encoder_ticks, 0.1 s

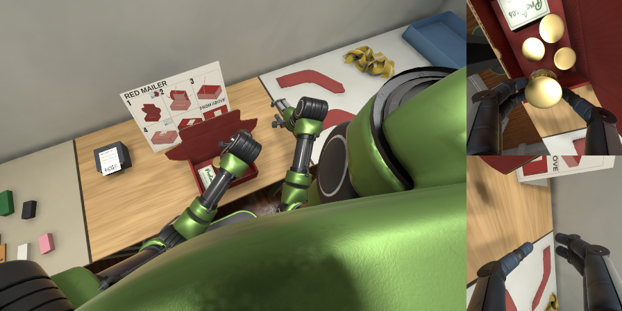R joints 34 -11 125 9 -102 -32, 467 -385 191, 82 1 -57, 57 0 82, 34, tips 0 -26 145, 12 25 147, -12 25 147. L joints -60 8 103 -23 -78 -146, 355 -177 146, 0 0 -100, 91 -41 0, 48, tips 0 33 145, 12 -32 146, -12 -32 146. Torso joints 703. Base. Camera 85 -25 885, 35 -15 -92, -39 -92 0
2437,1924,3475,2149,888,1688,34,0,-26,145,12,25,147,-12,25,147,1360,2141,3224,1787,1158,389,48,0,33,145,12,-32,146,-12,-32,146,703,0,0,2048

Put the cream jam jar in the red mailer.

2437,1924,3475,2149,888,1688,34,0,-26,145,12,25,147,-12,25,147,1360,2128,3185,1782,1206,411,33,0,16,141,12,-20,144,-12,-19,143,703,0,0,2048
